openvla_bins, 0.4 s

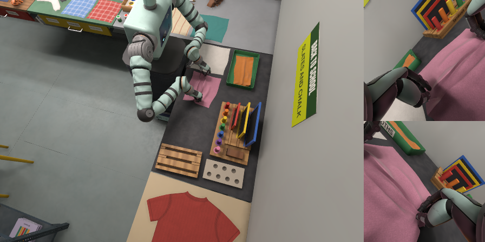R 106 -144 1159, 7 37 93, 95 26 -18, 0, tips 14 32 103, 18 42 103, 3 38 105. L 158 -326 1199, 7 36 93, -95 -26 17, 0, tips 10 -35 101, 19 -46 105, 3 -50 105. Base. Camera 1049, -6 -35 -93

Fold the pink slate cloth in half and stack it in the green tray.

128 128 128 128 128 128 0 128 128 128 128 128 128 128 128 128 122 127 129 128 128 128 68 129 132 129 127 124 127 129 124 128 128 128 128
